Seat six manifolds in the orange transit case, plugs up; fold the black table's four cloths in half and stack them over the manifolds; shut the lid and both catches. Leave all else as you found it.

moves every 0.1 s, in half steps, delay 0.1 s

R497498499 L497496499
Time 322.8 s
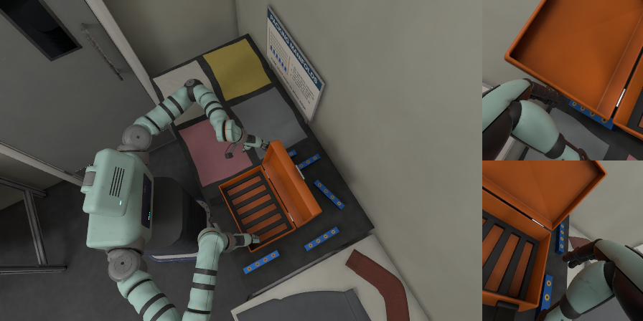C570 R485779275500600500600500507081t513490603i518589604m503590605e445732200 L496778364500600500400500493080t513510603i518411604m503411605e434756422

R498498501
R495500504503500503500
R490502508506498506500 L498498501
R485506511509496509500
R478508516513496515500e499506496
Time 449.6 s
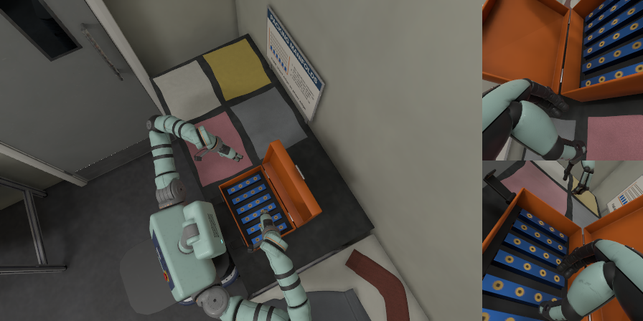C570 R504792291496600499495501600044t512511604i517568605m504568605e531773203 L470792362506598517406500535043t512489604i518433605m504433605e389781396

R499470490501524496500i500502500
R497480492501516496500
R498486494499510498500
hold
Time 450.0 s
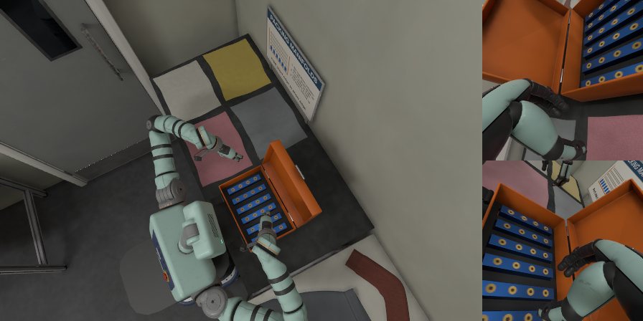C570 R504787289500600500513500599049t512509604i517570605m504570605e528766201 L470792362506598517406500535043t512489604i518433605m504433605e389781396

hold
hold
R497492499 L495492497
R495480497501500497500e495486497 L495480497e484468491
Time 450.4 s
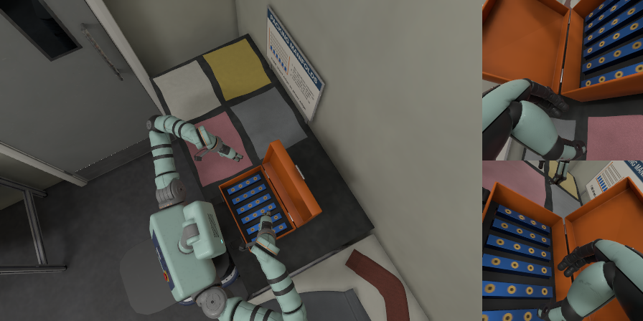C570 R504786289500600499515501599049t512508604i517570605m504570605e528765201 L470792362506598517406500535043t512489604i518433605m504433605e389781396

R494466496e489468493 L494466496501500497500e471438482
R494454494e484454491 L492454494e465416476
R494448494e483450493 L490448495e459394467
R497446497e484450495 L493446498e451366447
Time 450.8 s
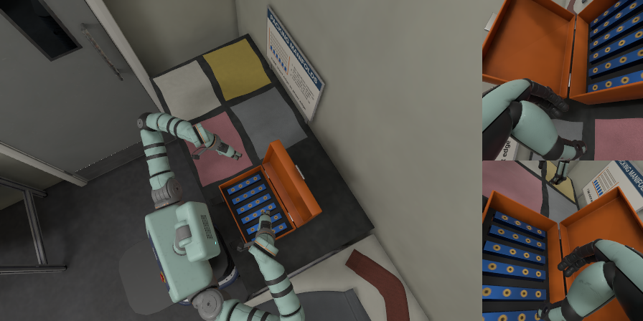C570 R503778288501600500515500599049t512508604i517570605m504570605e525758199 L470784361507598517406501535043t512489604i518433605m504433605e384769392

R500452500502500499500e485454494 L496450501e456368443
R501458497e488460496 L499458503e473394456
R501460497e488458496 L500460500e485410467
R500456500e486454496 L499456498e490416472
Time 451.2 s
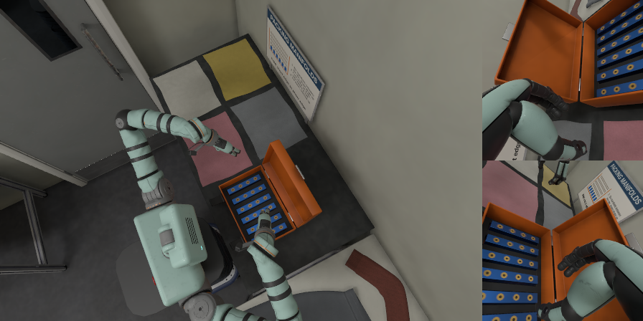C570 R503767288501600501515499599049t512508604i517570605m504570605e521747198 L469773361507598517406501535043t512489604i518433605m504433605e375742382

R497456499e487456498 L497456499e494422475
R499460498e489460497 L497458499e497428478
R502460499500500500500e489460497 L499458498e500432481
R502460499e489460499 L500460500e501436483
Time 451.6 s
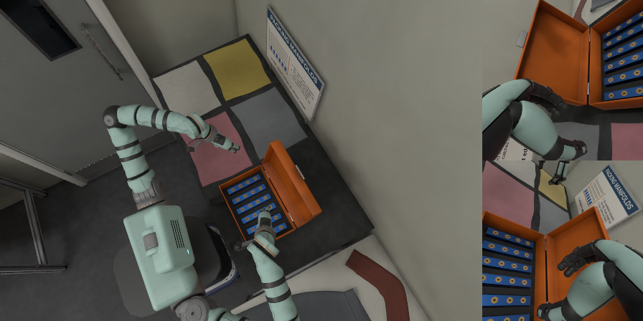C570 R503758288501600500515499599049t512508604i517570605m504570605e518737197 L469764361507598517406501535043t512489604i518433605m504433605e373725376

R500460500e489460499 L500462500e503438484
R499464498500500500500e489462499 L500462500e504440486
R499468498e491464499 L499466498500500500500e506442487
R502478499500500500500e493472498 L499476498e508450491
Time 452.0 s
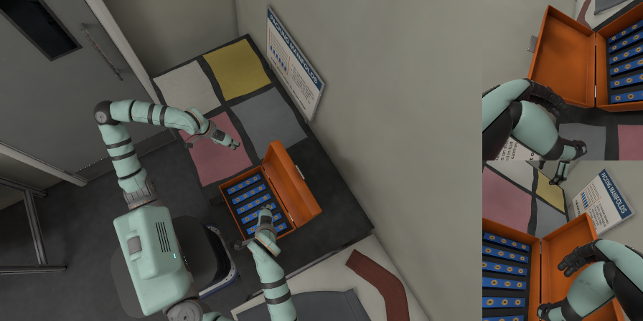C570 R504750288501600500515500599049t512508604i517570605m504570605e515728196 L470756362507598517406501535043t512489604i518433605m504433605e373711372

R502490499 L500490500500500500500e508474497
Le507496502
R502498499
R500494500500500500500
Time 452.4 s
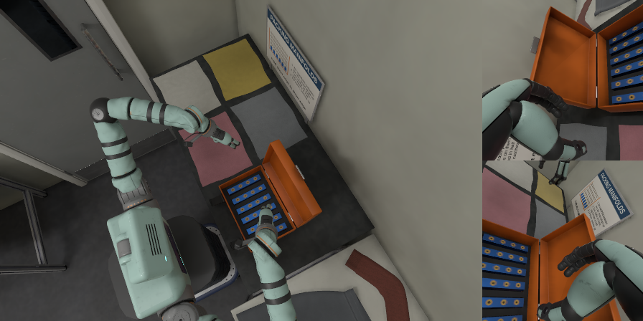C570 R504749289500600500514500599049t512508604i517570605m504570605e514724196 L470755362507598517406500535043t512489604i518433605m504433605e374705371

L499494496500500500500
hold
hold
R501496504503500497500
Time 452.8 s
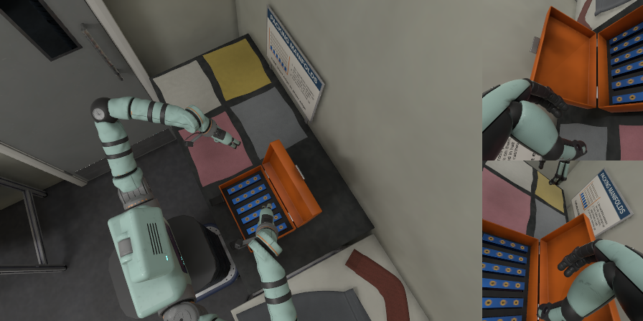C570 R504749289500600500514500599049t512508604i517570605m504570605e514724196 L470755362506598517406500535043t512489604i518433605m504433605e374705371

R508498512506498494500 L497496499
R513498519509498489500e502502506
R516496528511496484500e502498512
R518496536516494478500e503500514
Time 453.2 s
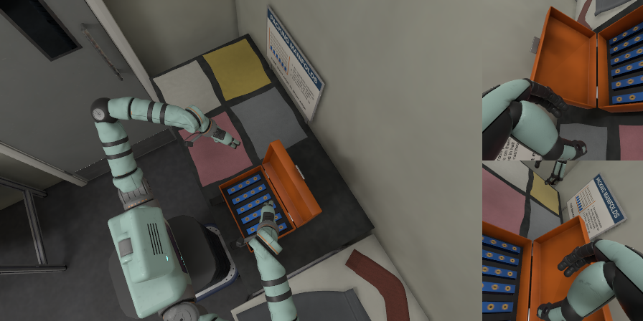C570 R507749293507600505513494599049t512508604i517570605m504570605e514724197 L470755362506598517406500535043t512489604i518433605m504433605e374705372

R522494541521492474500e502500512
R522494547523488469500e506508517
R522490554525484462500e504504520
R520488559525478456500e504502524
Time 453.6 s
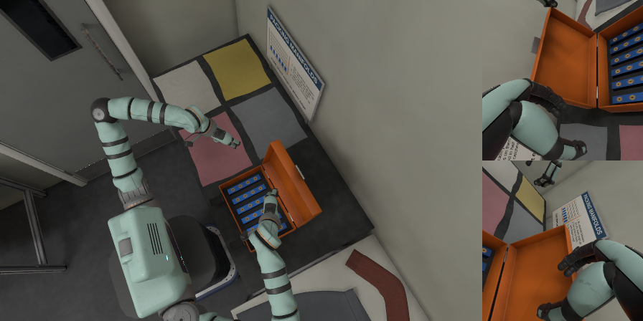C570 R513748304526594521502478597049t512508604i517570605m504571605e515725200 L470755362507598517406500535043t512489604i518433605m504433605e374705372

R512484561528474451500e506508523
R500480563528468444500e504504526
R485482562528460438500e505508528
R469484559526454434500e505508528
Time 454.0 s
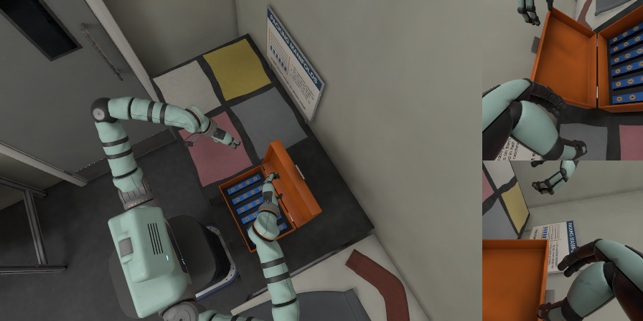C570 R516744319552572546470465589050t512508604i517571605m504571605e516725205 L470755362507598517406500535043t512489604i518433605m504433605e374705372

R453494554523448431500e504508532
R436504549520440428500e504506530
R418520538517434425500e503510533 Le503504503
R406538523512430422500e501510534
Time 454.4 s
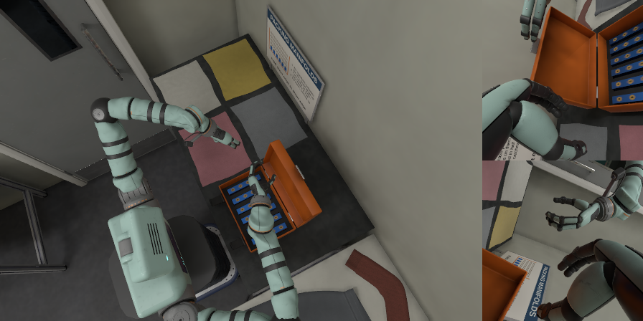C570 R504744332554532578423482561050t512508604i517571605m504571605e516726212 L470755362506598517406500535043t512489604i518433605m504433605e374705372

R404554509509426419500
R413564499507428413500
R426568493506428410500e494496538 Le502498499
R418572477498418412500e491488541 Le502498499
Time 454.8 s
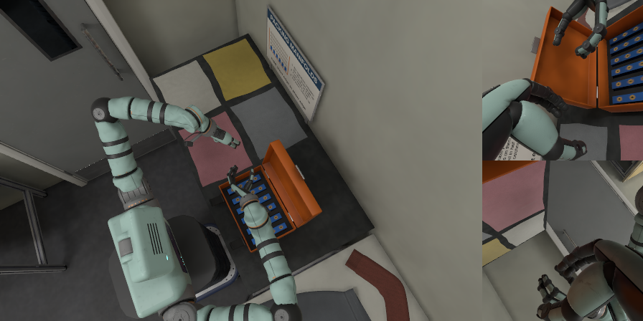C570 R484755335515503599408537513050t512508604i517571605m504571605e516727219 L470755362507598517406500535043t512489604i518433605m504433605e374706372

R406578451483410419500e486476545
R417580429471410427500e480468542
R447578417462416430500e478472547
R482572413458424432500e477472544
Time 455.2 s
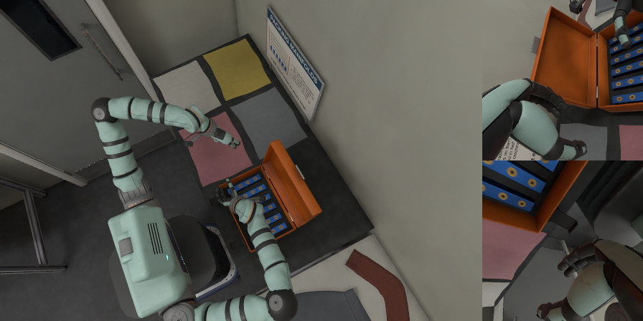C570 R464774323456525586456578455050t512508604i517571605m504571605e513722228 L470755362506598517406500535043t512489604i518433605m504433605e374706372

R512560416457434434500e474470542
R533546422456444437500e473470539
R546528430456456439500e471472539
R552512440459464442500e473476534
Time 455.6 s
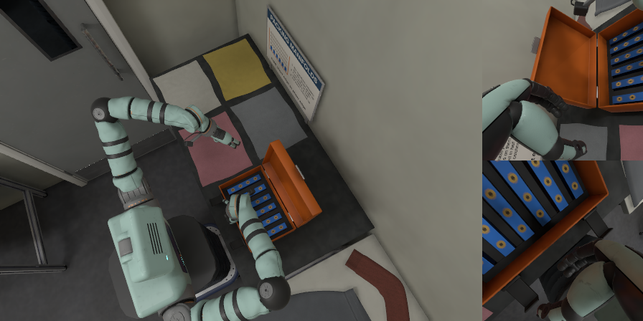C570 R468788304448571546522564426050t512508604i517571605m504571605e508716236 L470755362506598517406500535043t512489604i518433605m504433605e374706372

R555498450463472447500e475480532
R551488458467480452500e476482529
R544482466470486455500e477484527
R537478473477490461500e479486524
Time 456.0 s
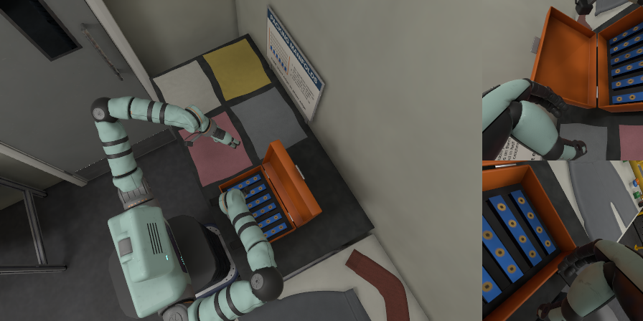C570 R481788293474595516555528421050t512508604i517571605m504571605e504711241 L470755362507598517406500535043t512489604i518433605m504433605e374706372

R529478480481494468500e483490518
R520478485485496473500e484490516
R513484487489498480500e487492513
R509488491494500487500e492496509
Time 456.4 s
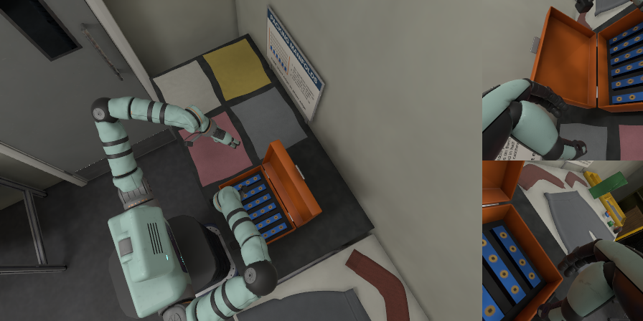C570 R488785289496600502562504422050t512508604i517571605m504571605e500709245 L470755362506598517406500535043t512489604i518433605m504433605e374706372

R504492494e497500505
R501496496499500498500
hold
hold
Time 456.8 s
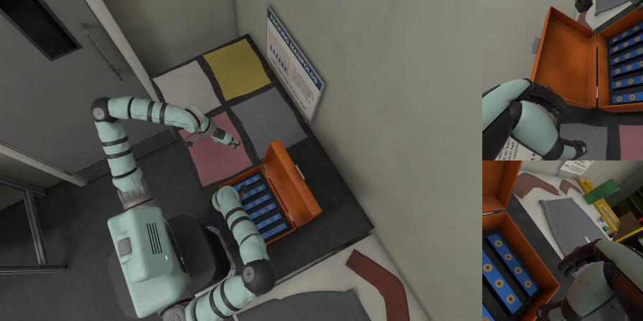C570 R489784288500600500562500421050t512508604i517571605m504571605e499708246 L470755362507598517406500535043t512489604i518433605m504433605e374705372

hold
L496494501
L493490511499496496500
L489486525496492493500e482518508
L484482541492490490500e473530515
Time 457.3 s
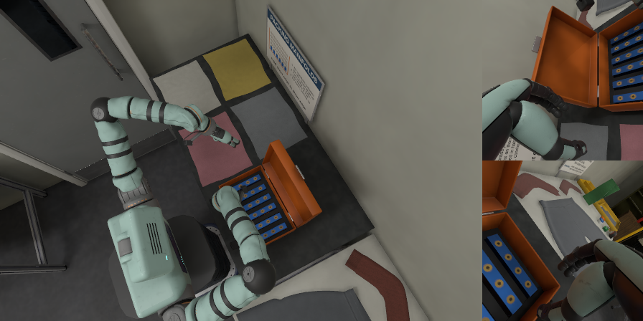C570 R489784288500600500562500421050t512508604i517571605m504571605e499708246 L470754363507598516406501534043t512489604i518433605m504433605e373707373

L481484551490488489500e468548525
L482492553485488488500e471564533
L489504548482490489500e481580538
L501518535478494491500e499590542
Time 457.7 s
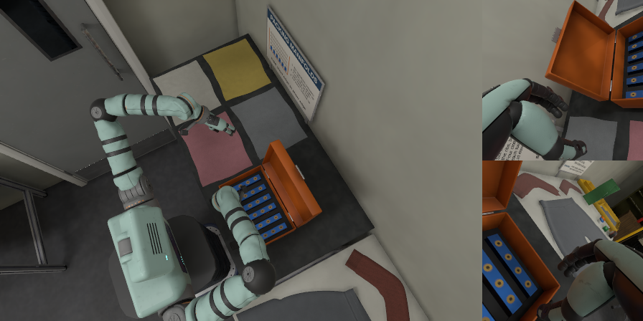C570 R489784288500600500562500421050t512508604i517571605m504571605e499708246 L467752374515599508404512525043t512489604i518433605m504433605e366718378

L520532515477502493500e523598545
L540538489478512497500
R499498496 L562542458481520500500
L579540427486528503500e609578529
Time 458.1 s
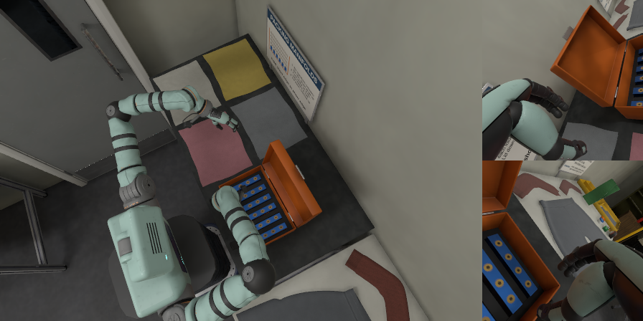C570 R489784288500600500562500421050t512508604i517571605m504571605e499708246 L471759378520598490405521524043t512489604i518433605m504433605e371739388

L585532402494534506500e625552515
L583522384503538508500e635532501
L574514374511538507500e633512487
L559510375515536508500e625494477
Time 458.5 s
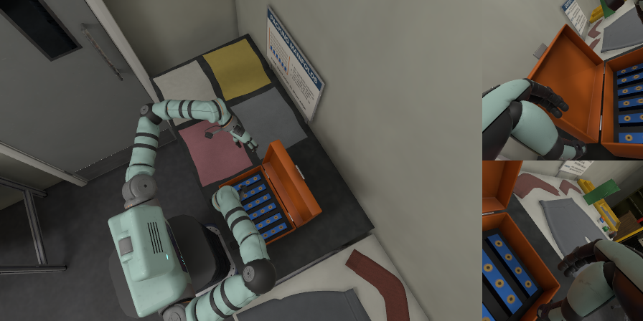C570 R489784288500600500562500421050t512508604i517571605m504571605e499708246 L490767358510598481413518546043t512489604i518433605m504433605e398751392

L546504385519532506500e610484469
L533502404520526504500e590480468
L521498425518520503500e570478468
L511500450513514502500e547486476
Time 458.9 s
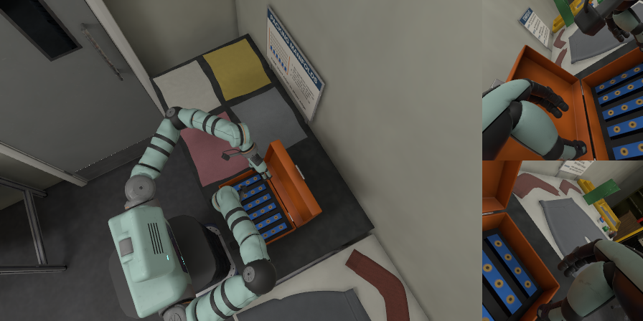C570 R489783288500600500562500421050t512508604i517571605m504571605e499708246 L501769334501600494426505568043t512489604i518433605m504433605e422748385

L504498473506508500500e523492488
hold
hold
hold
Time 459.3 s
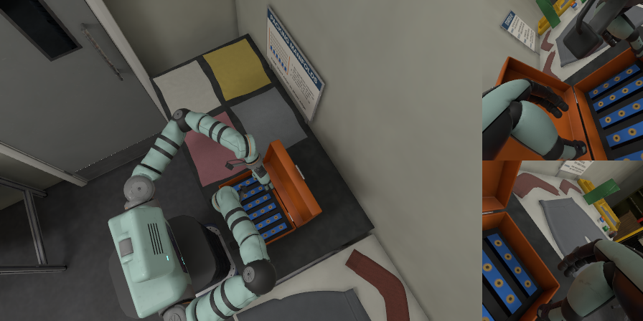C570 R489784288500600500562500421050t512508604i517571605m504571605e499708246 L502770327500600500432500573043t512489604i518433605m504433605e429746382

hold
L499496496502500499500
hold
B500502500
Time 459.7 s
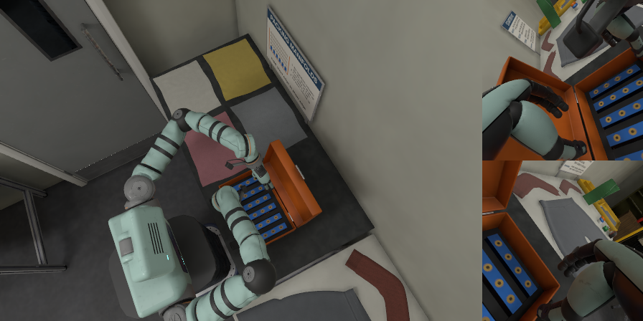C570 R489784288500600500562500421050t512508604i517571605m504571605e499708246 L502770327500600500431500573043t512489604i518433605m504433605e428745382

B499508498
B497517496
B495525495
B494532493
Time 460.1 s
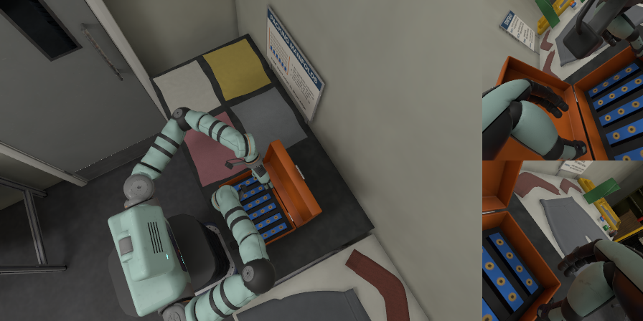C570 R488784289500600501561501421050t512508604i517571605m504571605e496708248 L501770328500600501432499573043t512489604i518433605m504433605e427745385

B493538491
B492545489
B491551488
B491555487
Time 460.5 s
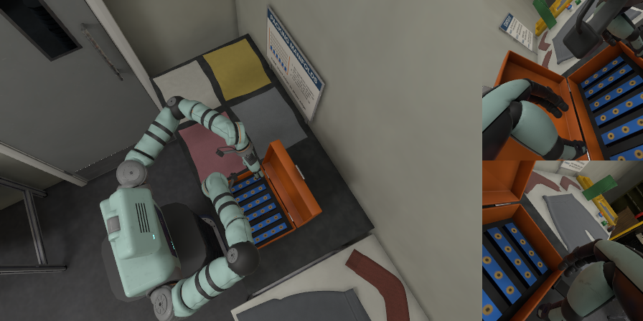C570 R478784301500600500559500419050t512508604i517571605m504571605e486708259 L492770340500600500434500575043t512489604i518433605m504433605e420745398

B490560486
B489564486
B489566485
B488568484
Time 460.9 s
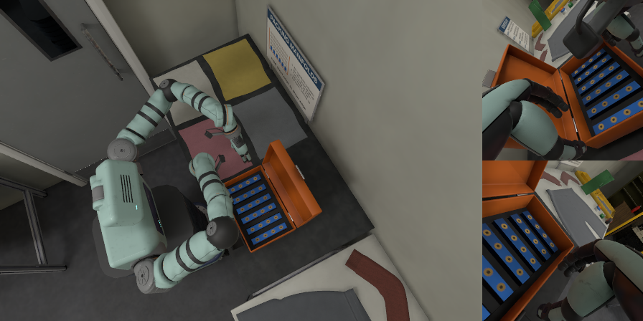C570 R465784320500600500556500417050t512508604i517571605m504571605e471708277 L481770358500600500437500578043t512489604i518433605m504433605e411745419

B488568484
B488568485
B489568485
B489565485
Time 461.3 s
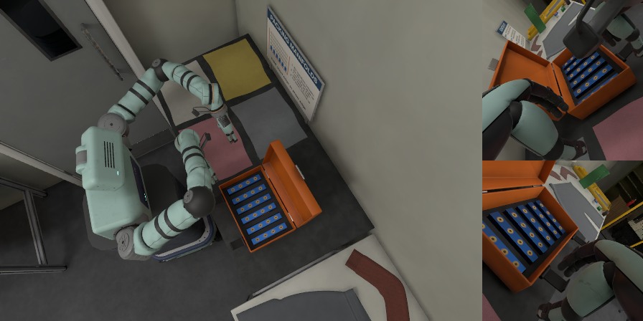C570 R449783342500600500552500414050t512508604i517571605m504571605e454708299 L467770379500600500441500581043t512489604i518433605m504433605e401745443

B489562485
B490559486
R500498494500500500500 B491555487
B492549489
